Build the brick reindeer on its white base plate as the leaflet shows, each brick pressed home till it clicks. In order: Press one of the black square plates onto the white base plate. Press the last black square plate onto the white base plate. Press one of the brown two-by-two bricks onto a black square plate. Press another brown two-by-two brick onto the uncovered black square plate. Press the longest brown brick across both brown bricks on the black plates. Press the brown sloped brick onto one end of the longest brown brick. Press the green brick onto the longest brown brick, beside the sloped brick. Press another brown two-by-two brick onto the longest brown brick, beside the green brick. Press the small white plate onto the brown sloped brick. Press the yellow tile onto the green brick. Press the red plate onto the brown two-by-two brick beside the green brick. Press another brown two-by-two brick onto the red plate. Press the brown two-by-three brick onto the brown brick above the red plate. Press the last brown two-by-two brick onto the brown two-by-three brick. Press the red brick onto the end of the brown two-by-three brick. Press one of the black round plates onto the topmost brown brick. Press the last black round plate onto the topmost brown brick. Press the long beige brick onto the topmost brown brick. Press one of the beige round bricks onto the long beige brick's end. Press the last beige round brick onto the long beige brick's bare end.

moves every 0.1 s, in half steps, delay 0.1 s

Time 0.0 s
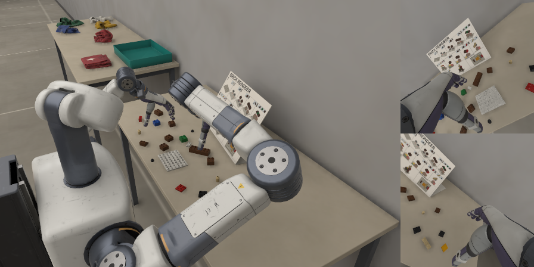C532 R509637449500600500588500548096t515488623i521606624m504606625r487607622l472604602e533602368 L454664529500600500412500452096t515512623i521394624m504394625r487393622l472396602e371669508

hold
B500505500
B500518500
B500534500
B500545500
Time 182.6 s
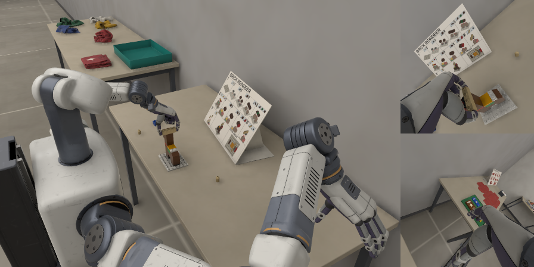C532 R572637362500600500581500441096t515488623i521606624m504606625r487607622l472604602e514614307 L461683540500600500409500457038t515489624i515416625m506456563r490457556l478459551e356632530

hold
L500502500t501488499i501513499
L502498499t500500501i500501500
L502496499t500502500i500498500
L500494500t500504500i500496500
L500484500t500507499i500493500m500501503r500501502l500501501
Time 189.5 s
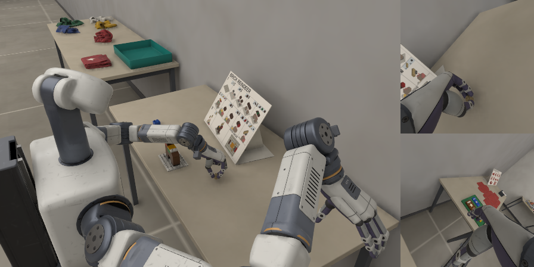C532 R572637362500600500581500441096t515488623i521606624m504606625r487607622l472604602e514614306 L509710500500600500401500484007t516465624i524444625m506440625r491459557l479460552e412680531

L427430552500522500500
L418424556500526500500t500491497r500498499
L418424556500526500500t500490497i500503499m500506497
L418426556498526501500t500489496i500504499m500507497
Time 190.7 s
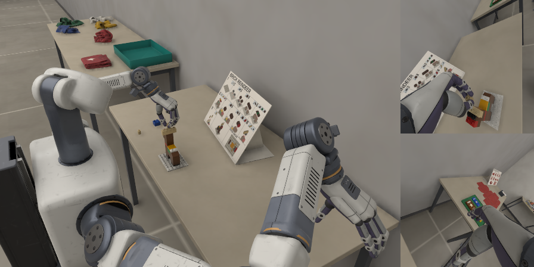C532 R572637362500600500581500441096t515488623i521606624m504606625r487607622l472604602e514614306 L460670534501600500405500532006t516464623i524444625m506440625r490457556l478459551e360637533

L478522514
L493524505
L498516501
L500508500
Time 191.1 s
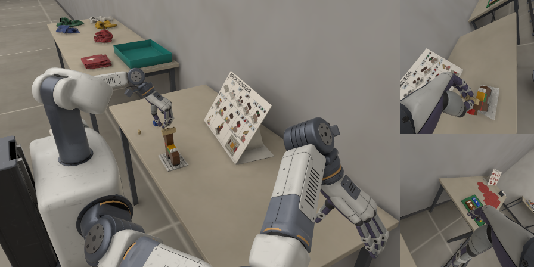C532 R572637362500600500581500441096t515488623i521606624m504606625r487607622l472604602e514614306 L455673537500600500406500533006t516464623i524444625m506440625r490457556l478459551e355631529

hold
hold
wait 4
L497500499498500496500
L497502499498500495500
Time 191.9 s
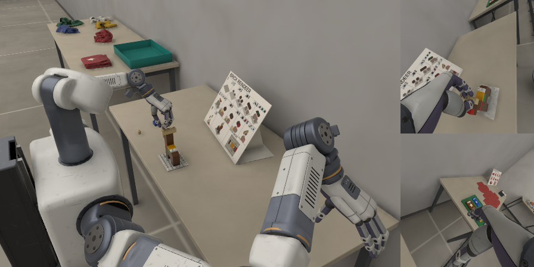C532 R572637362500600500581500441096t515488623i521606624m504606625r487607622l472604602e514614307 L455674537500600500406500533006t516464623i524444625m506440625r490457556l478459551e355631529

L497504499
hold
L500504500
L500506500t499490497i499503499m500508496
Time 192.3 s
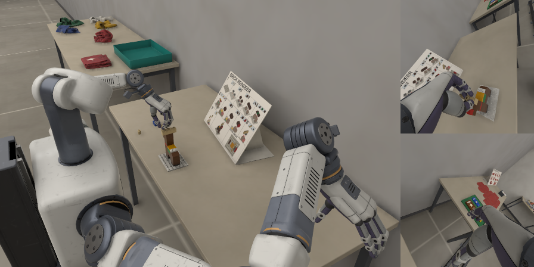C532 R572637362500600500581500441096t515488623i521606624m504606625r487607622l472604602e514614307 L455675537502600499406503533006t516464623i524444625m506440625r490457556l478459551e353630528

L500508500
L500510500
hold
L500506500500500500500
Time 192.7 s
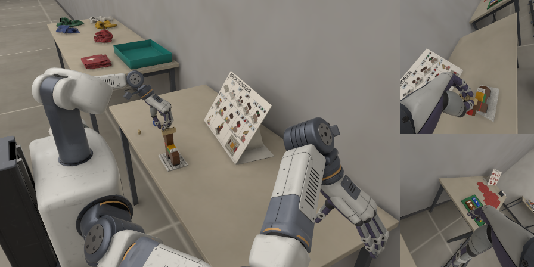C532 R572637362501600500581500441096t515488623i521606624m504606625r487607622l472604602e514614307 L455676537503600499406503533006t516464624i524445625m506441625r490457556l478459551e353630528

hold
hold
L500508500
L500512500
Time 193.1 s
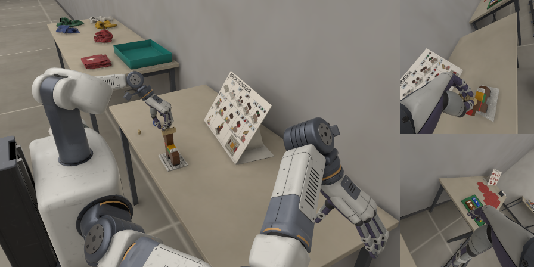C532 R572637362500600500581500441096t515488623i521606624m504606625r487607622l472604602e514614307 L455676537503600499406503533006t516464624i524445625m506441625r490457556l478459551e353630528

hold
hold
hold
L500504500t500495499i500501500m500504499
L500500500t499500500i500501500m500500501
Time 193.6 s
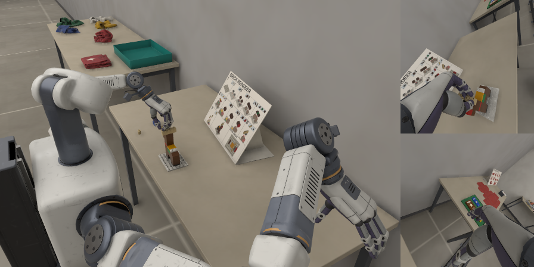C532 R572637362501600500581500441096t515488623i521606624m504606625r487607622l472604602e514614307 L455676537503600499406503533006t515464624i523445625m506441624r490457556l478459551e353629528

L500498500t500502500i500498500m500498500
L500494500t500504500i500496500m500496500
L500480500t500511500i501486500m500489499r500501502l500501501
L498464501t500516500i500481500m500484500r500504503l501503503e501508502
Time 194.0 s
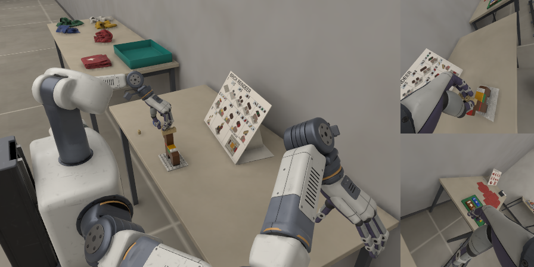C532 R572637362500600500581500441096t515488623i521606624m504606625r487607622l472604602e514614306 L455676537503600499406503533011t515467624i524443625m506438625r490457556l478459551e353630528

L494448507t500512500i500485500m500489500r500501505l500502505
L487444519r500501504
L470470546r500500507l500500503
L453506571r500501505
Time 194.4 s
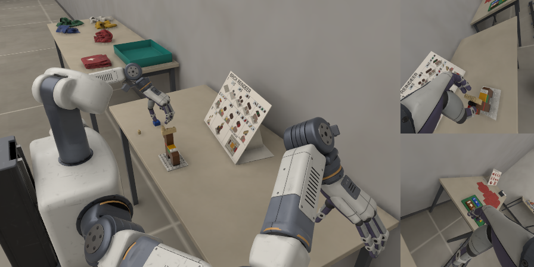C532 R572637362500600500581500441096t515488623i521606624m504606625r487607622l472604602e514614307 L454666539503600499406503533041t515481624i524425625m506425625r490459560l478461555e353631528

L444534582501500502500l501500502
L442550582r500500502
L445560579l500500502
L449564577501500502500l500500502
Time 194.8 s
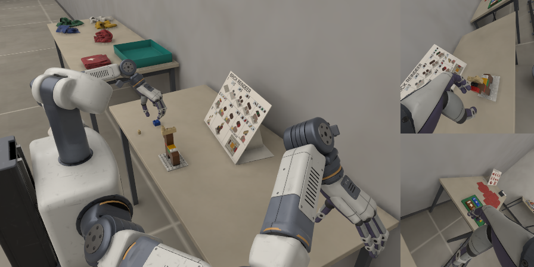C532 R572637362500600500581500441096t515488623i521606624m504606625r487607622l472604602e514614306 L443671554502600499406502533041t515482624i524425625m506425625r490460565l479461558e350628526

L449566577
L448566575
L447568574501500502500
L449568573
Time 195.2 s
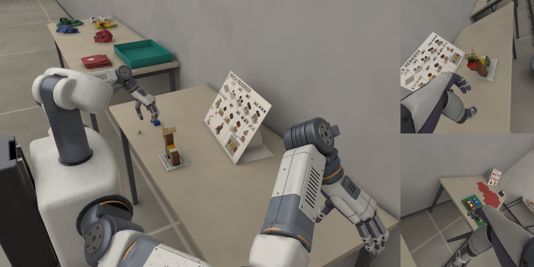C532 R572637362500600500581500441096t515488623i521606624m504606625r487607622l472604602e514614306 L432684570502600499406502533041t515482624i524425625m506425625r490460566l479461559e351630527

L450568575502500504500
L451566572
L456562563
L464554551
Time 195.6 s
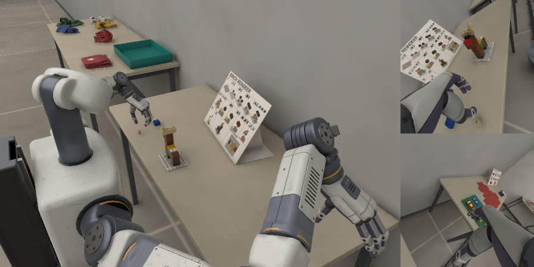C532 R572637362500600500581500441096t515488623i521606624m504606625r487607622l472604602e514614306 L422698585500600499406501533041t515482624i524425625m506425625r490460566l479461559e357636531

L477540537
L487530521
L493520510
L497512503
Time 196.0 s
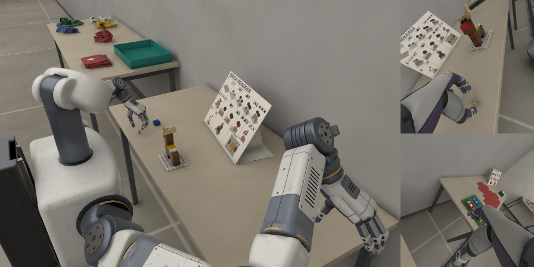C532 R572637362500600500581500441096t515488623i521606624m504606625r487607622l472604602e514614306 L416707593500600499406500533041t515482624i524425625m506425625r490460566l479461559e362642534

L498506501
L500504500
hold
hold
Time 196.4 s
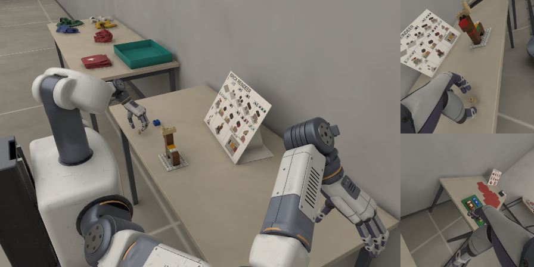C532 R572637362500600500581500441096t515488623i521606624m504606625r487607622l472604602e514614306 L416709594500600500406500533041t515482624i524425625m506425625r490460566l479461559e363643534

hold
L500510500t500489500i500511500m500511500
L499520498
L499524498t500489500i500511500m500511500
L500518500t500490500i500510500m500510500
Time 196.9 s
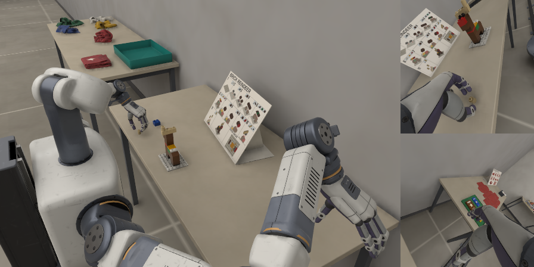C532 R572637362500600500581500441096t515488623i521606624m504606625r487607622l472604602e514614306 L416711594500600500406500533026t515474624i524433625m506432625r490460566l479461559e363643534

L502510499i500504500m500504500
L502506499t500498500i500505500m500505500
Lt500501500i499500500m500501500
Lt500497499i499502500m500503499r500500499l500500499
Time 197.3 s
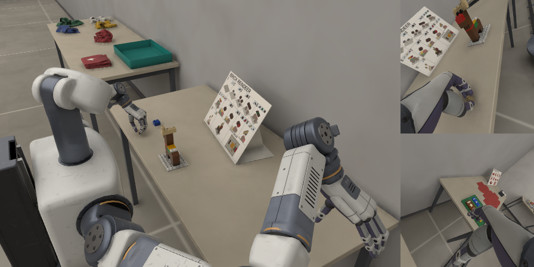C532 R572637362500600500581500441096t515488623i521606624m504606625r487607622l472604602e514614307 L416714594500600500406500533011t515466624i524440625m506440625r490460566l479461559e363644534

Lt500494498i499502499r500500497l501500497
Lt500495498
Lt500495498i500503499m500503499r500500497
Lt500494499m499504499r500500497l500500498
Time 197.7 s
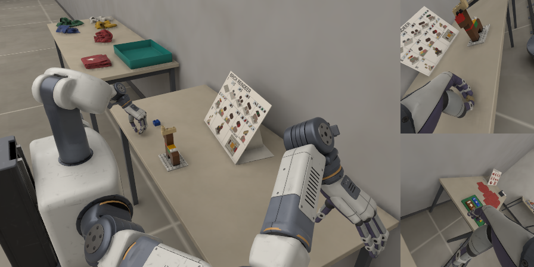C532 R572637362500600500581500441096t515488623i521606624m504606625r487607622l472604602e514614307 L416714594500600500406500533009t515466624i523442625m507441625r490460564l479461557e364644534

Lt500493498i500504499l500500498
Lr500500497l500499498
Lt500492498m500504498r500500497l501499498
L500500500t500493498l501499498
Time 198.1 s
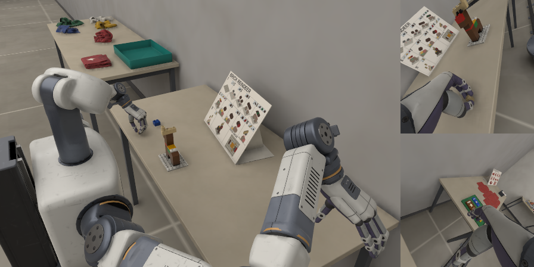C532 R572637362500600500581500441096t515488623i521606624m504606625r487607622l472604602e514614306 L416714594500600500406500533008t515465624i524443625m506441625r490460561l479460554e364644534

Lr500499497l500499498
L500494500
L502484499
L505466496r499499499l500499499
